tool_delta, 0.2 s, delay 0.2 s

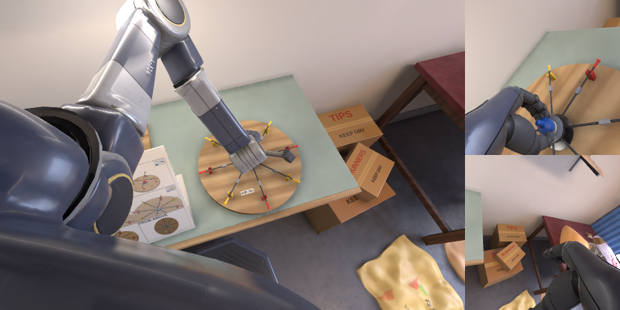R 502 253 64, 0 100 0, 43 0 91, 96, tips 15 -12 123, 21 106 124, 4 106 125, -13 107 122, -28 104 102. L 59 647 345, 0 100 0, -12 0 -99, 20, tips 15 -30 124, 24 -65 125, 6 -65 125, -10 -43 56, -22 -42 51. Base. Head 25 62. Camera 1505, 0 88 47, 100 0 0

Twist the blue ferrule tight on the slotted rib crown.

R500500500500500500500t500500500 L500500499t500501500i500499500m500499500r500500500l500500500 B500500500 E499500
